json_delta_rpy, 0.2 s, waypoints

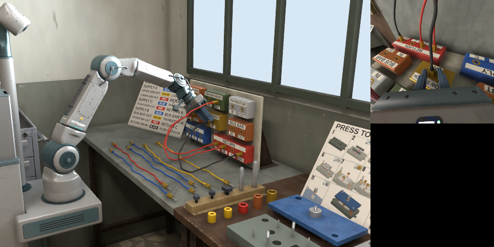R 725 -16 169, 53 -42 -74, -1 86 -50, 26. Base. Camera -266 -1459 611, 50 83 -25, 86 -51 0

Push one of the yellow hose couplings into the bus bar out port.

{"arm": {"position": {"x": -6.7, "y": 2.4, "z": 4.4}, "rotation": {"roll": 0.0, "pitch": -0.2, "yaw": 0.2}}, "base": {"forward": -0.2, "left": 0.0, "turn_left": 0.0}}
